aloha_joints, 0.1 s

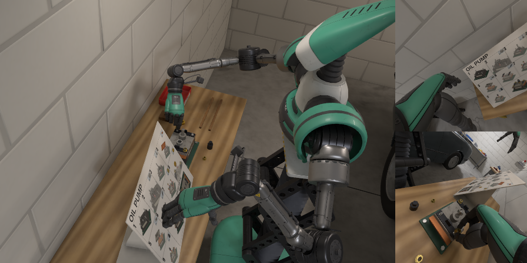R joints 53 42 -58 80 100 -77 -76, 470 -147 100, 0 4 -100, -19 98 4, 1, tips 15 36 124, 17 58 125, 7 45 63, -10 42 56, -22 41 51. L joints 2 56 41 118 66 -101 4, 373 465 342, 0 0 -100, -100 0 0, 96, tips 15 12 123, 21 -106 124, 4 -106 125, -13 -107 122, -28 -104 102. Torso joints 371. Base. Camera 390 1023 1132, 0 -74 -67, -99 -9 11
[0.028, 0.986, 0.717, 2.054, 1.153, -1.766, 0.067, 1.00, 0.015, 0.012, 0.123, 0.021, -0.106, 0.124, 0.004, -0.106, 0.125, -0.013, -0.107, 0.122, -0.028, -0.104, 0.102, 0.919, 0.729, -1.007, 1.394, 1.741, -1.346, -1.322, 0.01, 0.015, 0.036, 0.124, 0.017, 0.058, 0.125, 0.007, 0.045, 0.063, -0.010, 0.042, 0.056, -0.022, 0.041, 0.051, 0.371, 0.000, 0.000, 0.000]

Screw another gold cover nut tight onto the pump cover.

[0.028, 0.986, 0.717, 2.055, 1.153, -1.766, 0.067, 1.00, 0.015, 0.012, 0.123, 0.021, -0.106, 0.124, 0.004, -0.106, 0.125, -0.013, -0.107, 0.122, -0.028, -0.104, 0.102, 0.917, 0.727, -1.007, 1.391, 1.741, -1.345, -1.325, 0.00, 0.018, 0.053, 0.118, 0.019, 0.041, 0.118, 0.007, 0.045, 0.063, -0.010, 0.042, 0.056, -0.021, 0.041, 0.051, 0.371, 0.000, 0.000, 0.000]
